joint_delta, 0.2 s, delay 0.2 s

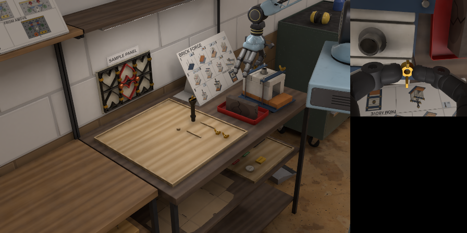R joints 85 81 57 85 -71 58 -76, 535 -570 192, 3 6 -100, 40 91 6, 11, tips 0 -20 158, 30 101 174, 0 14 161, -30 101 173. Torso joints 861. Base. Camera 59 1307 1052, 38 -77 -51, -91 -42 -5

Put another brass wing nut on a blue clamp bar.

R509516521381533554386489t500503499i500503498m500495498r500503498
